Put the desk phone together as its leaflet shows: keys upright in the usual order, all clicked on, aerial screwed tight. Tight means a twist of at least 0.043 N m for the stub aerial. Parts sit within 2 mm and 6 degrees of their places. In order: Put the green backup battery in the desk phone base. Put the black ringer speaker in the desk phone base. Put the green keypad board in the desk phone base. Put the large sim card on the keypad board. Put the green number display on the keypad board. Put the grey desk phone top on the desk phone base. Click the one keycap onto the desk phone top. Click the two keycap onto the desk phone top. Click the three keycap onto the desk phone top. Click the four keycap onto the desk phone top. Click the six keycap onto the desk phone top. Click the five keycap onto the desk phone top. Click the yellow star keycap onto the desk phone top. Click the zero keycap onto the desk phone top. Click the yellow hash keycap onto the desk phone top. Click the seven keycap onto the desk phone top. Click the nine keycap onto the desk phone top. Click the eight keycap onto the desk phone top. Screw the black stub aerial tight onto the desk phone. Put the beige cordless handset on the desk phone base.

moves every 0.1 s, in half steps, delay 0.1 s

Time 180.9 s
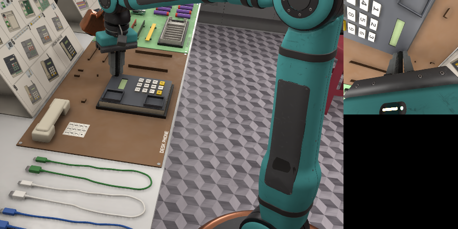C535 R472654517500600500408500461014

R500498496500624500500
R500498496500624500500
R500498496500624500500
R500498496500624500500
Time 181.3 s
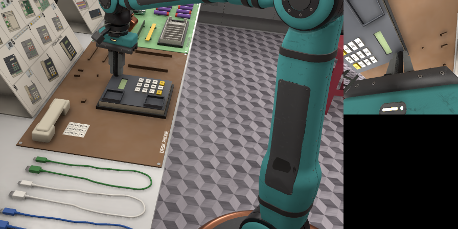C535 R472654517500600500409499540014

R500498496500624500500
R500498496498624500500
R500498496498626500500
R500498496498626500500
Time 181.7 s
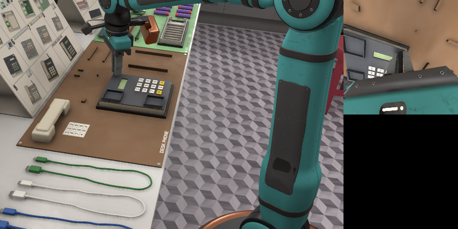C535 R473654517500600500467500594014

R500498496500624500500
R500498496500610500500
R500498496500570500500
hold
